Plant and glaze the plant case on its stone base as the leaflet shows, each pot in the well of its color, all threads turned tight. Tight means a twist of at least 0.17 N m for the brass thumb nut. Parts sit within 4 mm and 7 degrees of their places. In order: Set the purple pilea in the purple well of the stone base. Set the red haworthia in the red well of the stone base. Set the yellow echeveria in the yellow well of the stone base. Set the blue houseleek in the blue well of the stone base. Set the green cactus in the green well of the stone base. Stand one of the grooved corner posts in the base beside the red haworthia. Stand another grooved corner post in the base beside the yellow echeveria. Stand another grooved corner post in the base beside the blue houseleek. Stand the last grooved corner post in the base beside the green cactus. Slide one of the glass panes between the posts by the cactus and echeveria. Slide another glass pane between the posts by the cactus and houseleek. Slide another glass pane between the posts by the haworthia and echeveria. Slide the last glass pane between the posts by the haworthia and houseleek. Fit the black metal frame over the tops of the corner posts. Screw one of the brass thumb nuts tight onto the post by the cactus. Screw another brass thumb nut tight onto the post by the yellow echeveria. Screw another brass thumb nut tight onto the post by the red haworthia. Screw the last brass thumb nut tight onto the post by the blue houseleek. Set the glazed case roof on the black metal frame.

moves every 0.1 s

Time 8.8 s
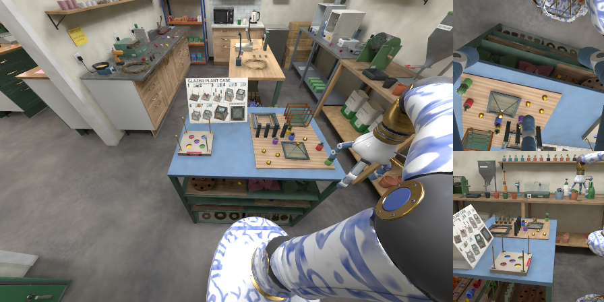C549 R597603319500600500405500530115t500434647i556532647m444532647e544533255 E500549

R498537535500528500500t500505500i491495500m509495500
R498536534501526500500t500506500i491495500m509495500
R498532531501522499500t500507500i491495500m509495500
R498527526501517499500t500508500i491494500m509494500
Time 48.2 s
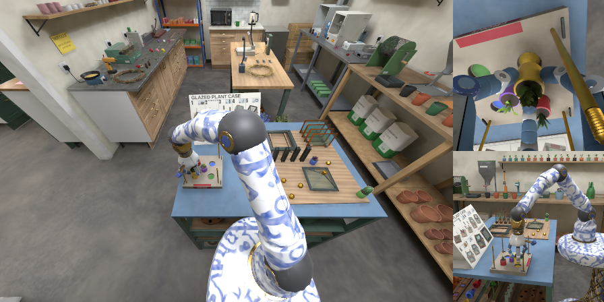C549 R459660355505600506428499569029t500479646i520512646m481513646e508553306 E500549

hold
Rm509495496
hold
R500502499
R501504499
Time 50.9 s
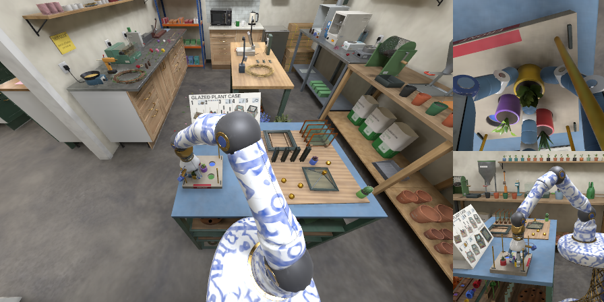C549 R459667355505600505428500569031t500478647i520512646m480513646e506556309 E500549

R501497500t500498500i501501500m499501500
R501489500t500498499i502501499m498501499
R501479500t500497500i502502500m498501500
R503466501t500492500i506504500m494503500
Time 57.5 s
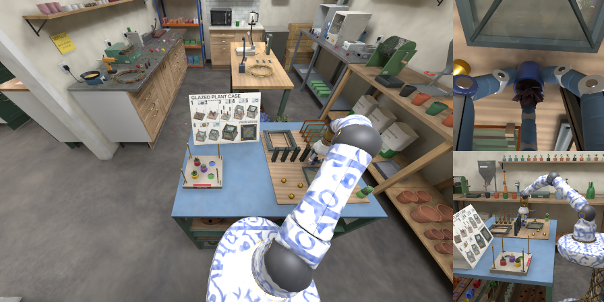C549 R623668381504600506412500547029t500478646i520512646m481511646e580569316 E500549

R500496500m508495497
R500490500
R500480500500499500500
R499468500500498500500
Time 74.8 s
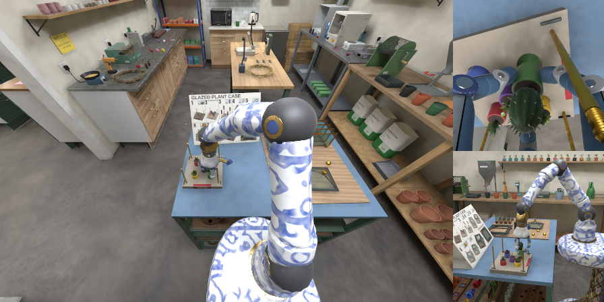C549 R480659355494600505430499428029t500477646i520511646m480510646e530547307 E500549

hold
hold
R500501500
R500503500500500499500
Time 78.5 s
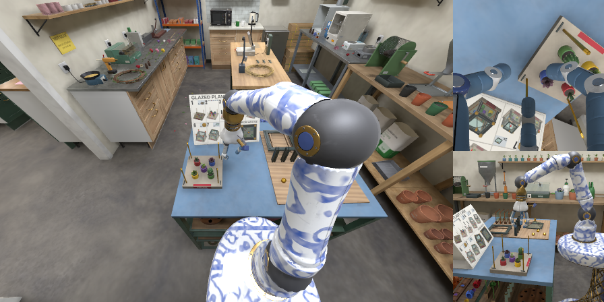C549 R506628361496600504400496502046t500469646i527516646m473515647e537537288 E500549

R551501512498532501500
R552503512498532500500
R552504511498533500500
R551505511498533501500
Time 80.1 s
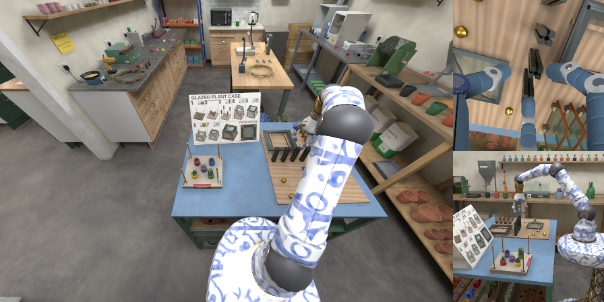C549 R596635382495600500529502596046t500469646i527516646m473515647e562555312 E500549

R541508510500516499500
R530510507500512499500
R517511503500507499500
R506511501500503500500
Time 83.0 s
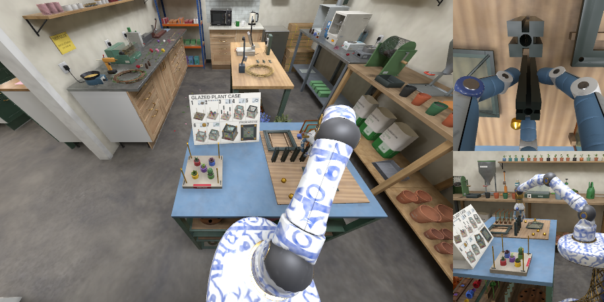C549 R609658386495600500547503588022t500480648i516510648m484509647e571569321 E500549

Rm505498500
Rm505497500
Rm505497500
Rm503498500
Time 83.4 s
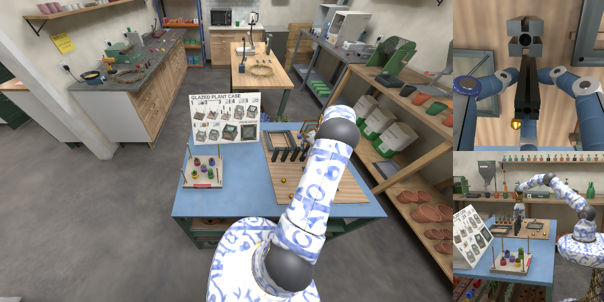C549 R610658386495600500547503588019t500480647i517510647m489507647e571569321 E500549

Rt500504499i495497498m504498498
Rt500508497i490494496m507496495
Rt500510496i488493494m510494493
hold
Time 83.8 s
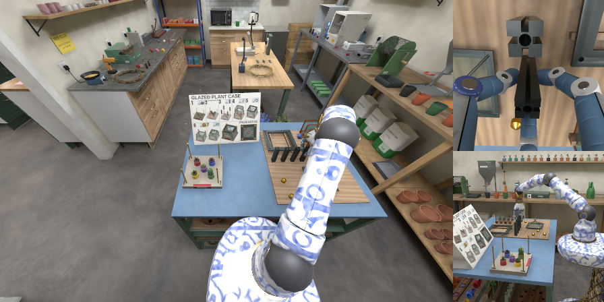C549 R609658386495600500547503588016t500481647i515509646m490506646e571569321 E500549

R500497500t500507497i492494496m506496496
R500492500
R500483500
R500470500
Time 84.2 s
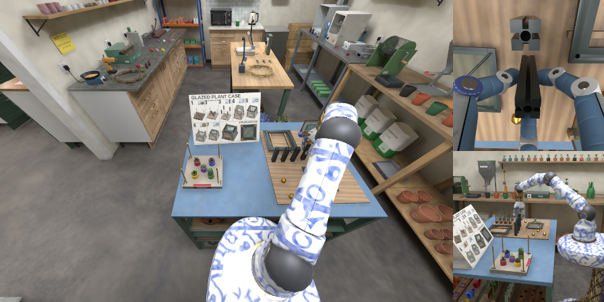C549 R609653386495600500547503588016t500481647i515509646m490506646e571568321 E500549

R498459500
R493451499t500509496i490492494m508495495
R487448500t500510496i489491494m509494495
R479449500
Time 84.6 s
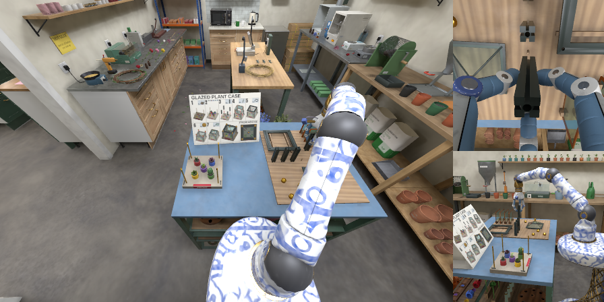C549 R605632386495600500547502588015t500482646i515509646m490506646e567562317 E500549

R471454500
R463462500t500510495
R456470500500501500500
R450479500
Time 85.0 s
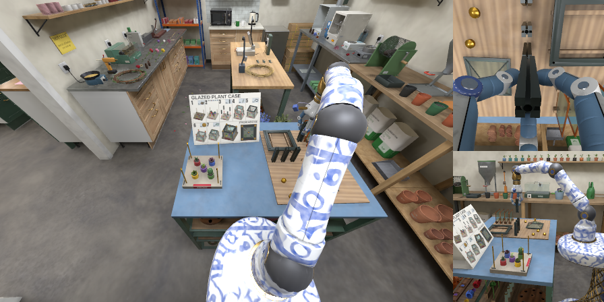C549 R588617386495600500548502588015t500482646i515509646m490506646e559554312 E500549

R447486500
R446493500
R446497500
R445499500
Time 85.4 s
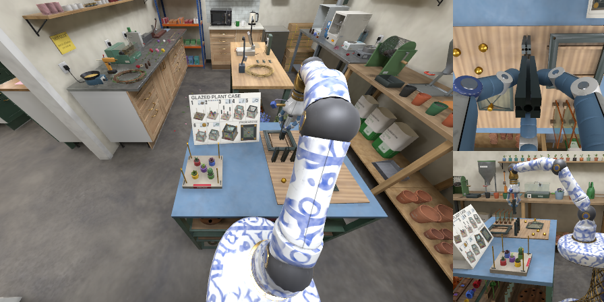C549 R565614386495600500548502588015t500482646i515509646m490506646e548547307 E500549

R445500500
R445500500i490490493m508495495
R445500500
R446500500
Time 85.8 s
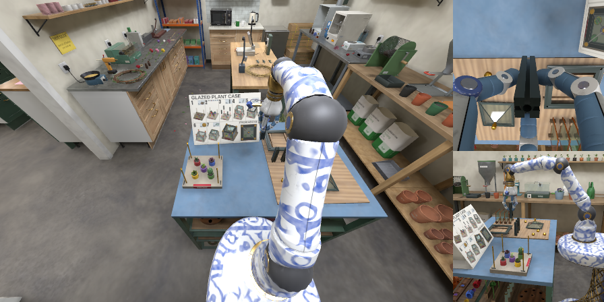C549 R544615386495600500548502588015t500482646i515509646m491506645e540545304 E500549

R445500500
R445500500500501501500
R445500500
R445499500
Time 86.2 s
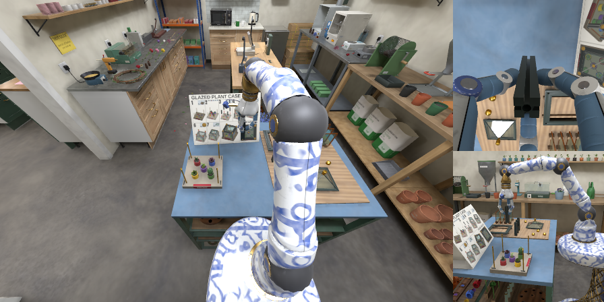C549 R517615385495600500549502587015t500481646i515508646m491505645e533545304 E500549

R445499500
R446500501
R446500501
R445500500
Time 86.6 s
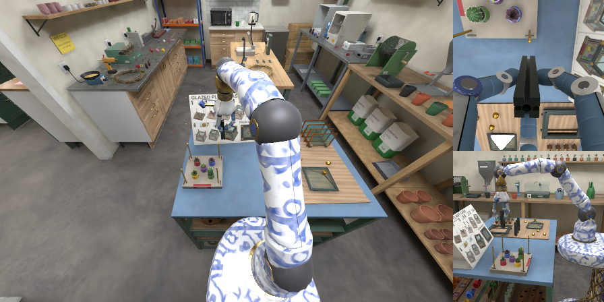C549 R493615385495600500549503587015t500481646i515508646m491505645e524549308 E500549

R445500500m507495496
R445500501
R446500501
R446500500500501500500
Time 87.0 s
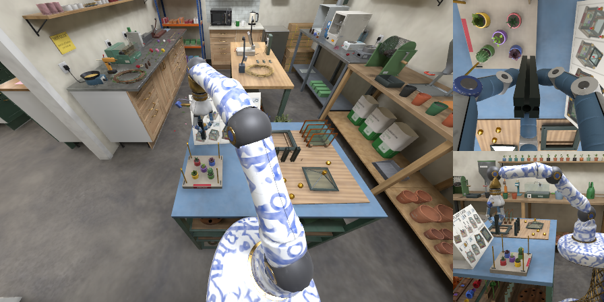C549 R469615385495600500549503587015t500481646i515508646m491505645e513556313 E500549

R448501500
R455503501
R466506501
R480509500
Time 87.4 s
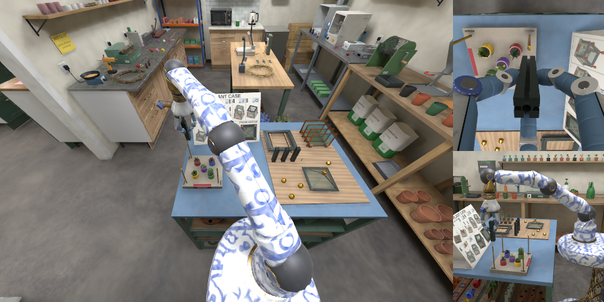C549 R451617385495600500549503587015t500481646i515508646m491505645e500570319 E500549

R491510500m506496497
R498506500
R501502500500500501500
hold
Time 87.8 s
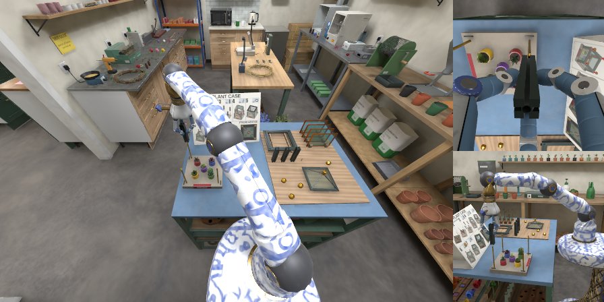C549 R450620385494600500549503587015t500481646i515508646m490506646e499571319 E500549

hold
hold
R499503501500499502500
R499507501499498503500
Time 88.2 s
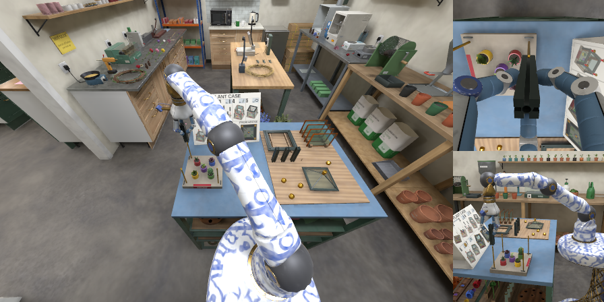C549 R450620385493600500549504587015t500481646i515508646m490506646e500570319 E500549

hold
R500501500
hold
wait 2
R500500500
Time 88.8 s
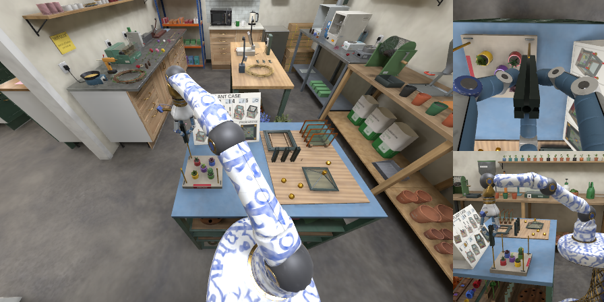C549 R450621385492600499548505588015t500481646i515508646m490506646e500570319 E500549

R501501500
R501502501
R501503500
R500505500
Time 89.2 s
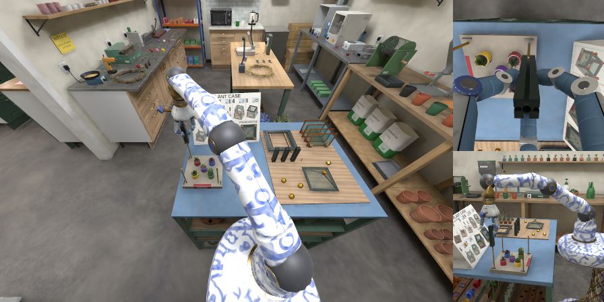C549 R450622385492600499548505588015t500481646i515508646m490506646e501570319 E500549

R500505500
R500506500t501511495i490489493m505496497
R500505500
R500505500
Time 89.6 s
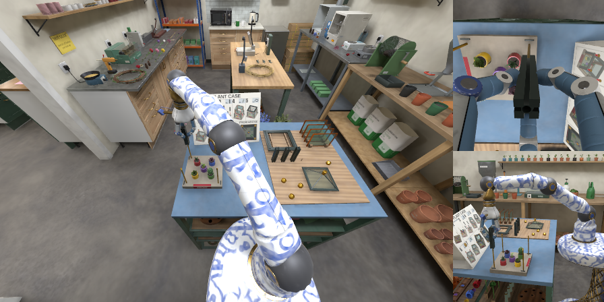C549 R450625385492600499548505588015t500481646i515508646m490506646e501570319 E500549

R501505500
R501503500
hold
R500500499
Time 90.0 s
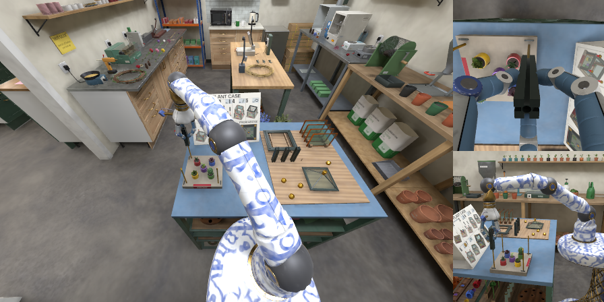C549 R450627385492600499548505588015t500481646i515508646m490505646e501569319 E500549

hold
hold
R500507500
R500516500
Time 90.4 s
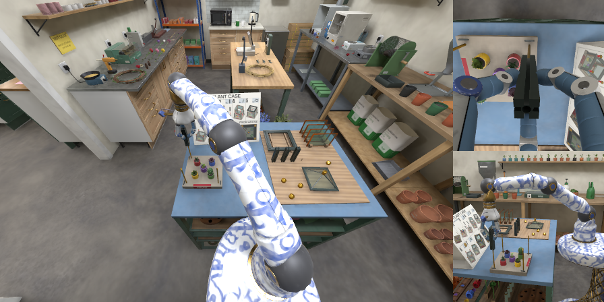C549 R450628385492600499548505588015t500481646i515508646m490505646e501569319 E500549

R500524500
R501530500
R501533500
R501534500
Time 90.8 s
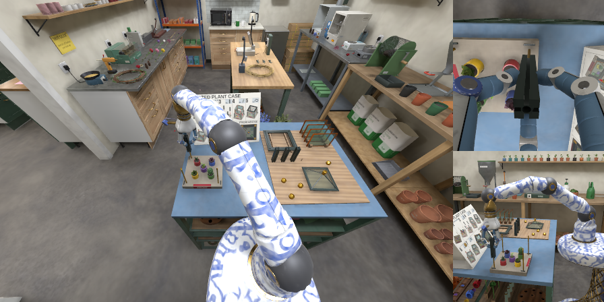C549 R450641385492600499548505588015t500481646i515508646m490505646e501570319 E500549

R501532500
R501529500
R501522500
R501515500
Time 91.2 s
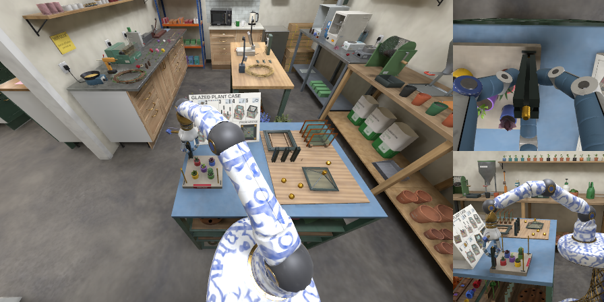C549 R450653385492600499548505588015t500481646i515508646m490505646e500572321 E500549

R501507500
hold
Rt501511495i490490494m504497498
hold
Rt501508497i493492496m503497499
Rt500503499i497497499m501499500
R501500500t500499500i501500500m499500500
Rt500499500i501501500m499501500
R500498500t500498500i501501500m498501500
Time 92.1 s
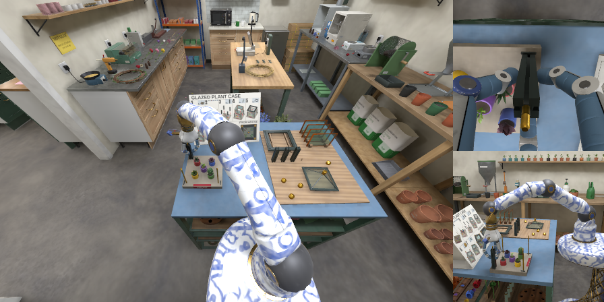C549 R450655385492600499548505588018t500480647i517509646m490506646e500572321 E500549

R500489500t500498500i502501500m497502500
R500479500t500494500i505503500m493504500
R500467500t500489500i510506500m486508501
R501460500t500491500i508505500m487508501
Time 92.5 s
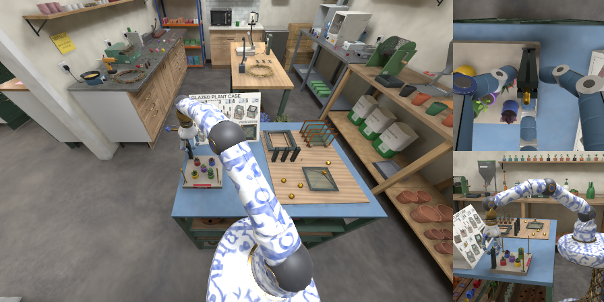C549 R450646386492600499548505588031t500474647i521512646m484509646e501570320 E500549

R508462500500503499500t500496499m490506500
R519469500499506499500t500499500m495503500
R533478499499508499500i501501500
R545486498499509498500
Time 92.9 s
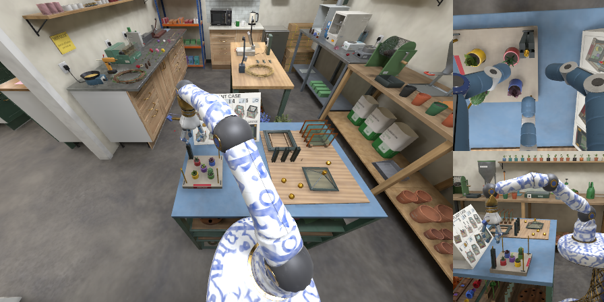C549 R458633385492600499554505584045t500469647i526515646m474515646e506564317 E500549

R552493498499511498500
R554498499499513498500
R554501499499514498500
R554502498499514497500
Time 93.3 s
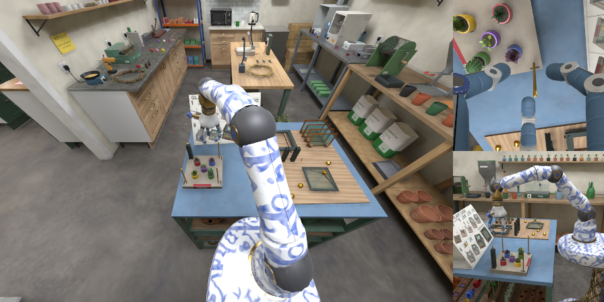C549 R481631385494600499569504572046t500469647i527515646m474515647e516554312 E500549

R553503498499515497500
R553503499500516497500
R553503499500515497500
R554503498499515497500
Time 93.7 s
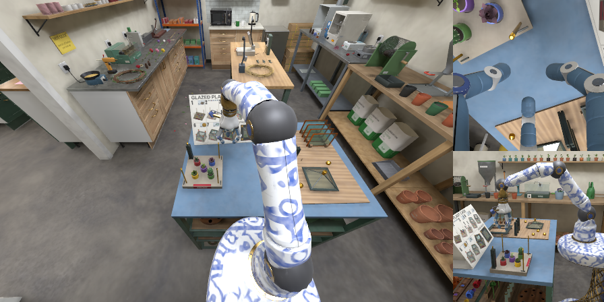C549 R504633385498600500584502555046t500469647i527515646m474515647e523549308 E500549

R554503499500516498500
R554503499500516498500
R554502498500515497500
R553502499500514497500
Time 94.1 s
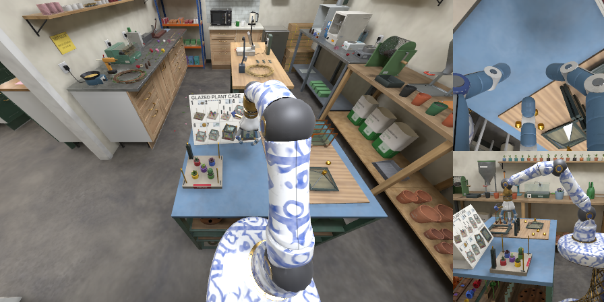C549 R528634385501600500594499534046t500469647i527515646m474515647e530547307 E500549

R553503499500514498500
R553504499500513498500
R553503499501512498500
R551503498501511498500
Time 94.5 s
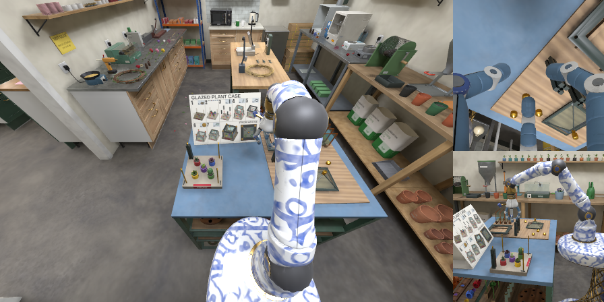C549 R551635384503600500599497515046t500469647i527515646m474515647e536548308 E500549

R544505498501509498500
R535508499500507498500
R520511500500504499500
R508512500
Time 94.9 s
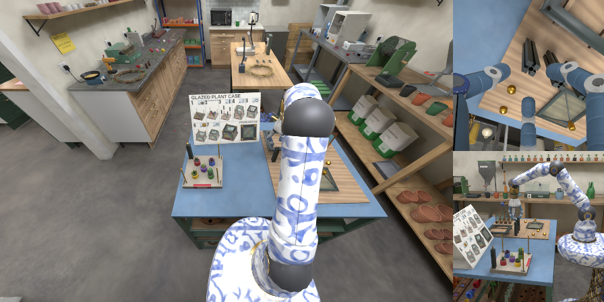C549 R566638384505600500600495504046t500469647i527516646m474515647e540549311 E500549

R502507500
hold
hold
R500500500500501500500
